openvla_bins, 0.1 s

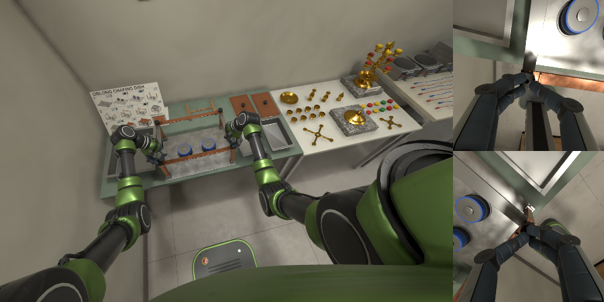R 35 -41 973, 1 53 85, 88 39 -26, 0, tips 0 -7 143, 12 6 145, -12 7 145. L -349 44 917, -1 54 84, 95 -26 18, 4, tips 0 10 145, 12 -11 148, -12 -11 148. Base. Camera 1026, 0 -53 -85

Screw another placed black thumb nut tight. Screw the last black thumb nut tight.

128 129 128 128 104 89 9 128 128 128 128 128 128 128 128 128 127 128 128 128 103 89 9 128 128 128 128 128 128 128 128 128 128 128 128
